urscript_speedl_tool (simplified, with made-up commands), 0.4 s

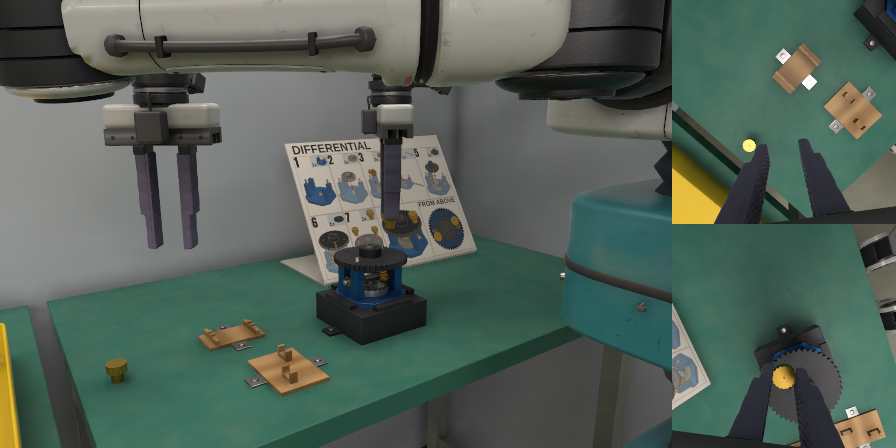R 85 172 838, 0 100 1, 5 1 -100, 24. L -209 168 652, 0 100 0, 100 0 -8, 34. Base. Camera 351, 0 23 97, 100 1 0

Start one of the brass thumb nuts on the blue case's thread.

right: speedl(in_tool([-0.006, 0.001, 0.010, 0.00, 0.00, 0.00]), a=5)
right: rq_move(255)
left: speedl(in_tool([0.000, 0.000, 0.000, 0.00, 0.00, 0.00]), a=5)
left: rq_move(187)
set_base([0.000, 0.000, 0.000])
